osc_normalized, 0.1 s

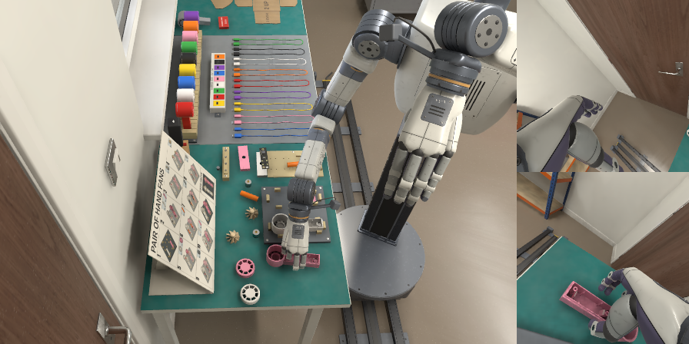R 449 -232 41, 0 0 -100, 95 32 0, 52, tips 15 13 124, 24 80 125, 7 80 125, -10 40 66, -21 39 59. L 597 -68 758, 0 0 -100, -100 0 0, 96, tips 15 12 123, 21 -106 124, 4 -106 125, -13 -107 122, -28 -104 102. Base. Camera 1110 -102 1342, -55 -23 -80, -41 91 2

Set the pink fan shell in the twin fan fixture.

[-0.001, 0.000, -0.019, 0.000, 0.000, 0.000, -0.09, 0.000, 0.000, 0.000, 0.000, 0.000, 0.000, 0.000, 0.000, 0.000, 0.000, 0.000, 0.000, 0.000, 0.000, 0.000, 0.000, 0.000, 0.000, 0.000, 0.000, 0.000, -1.00, 0.000, 0.000, 0.000, 0.000, 0.000, 0.000, 0.000, 0.000, 0.000, 0.000, 0.000, 0.000, 0.000, 0.000, 0.000, 0.000, 0.000, 0.000]
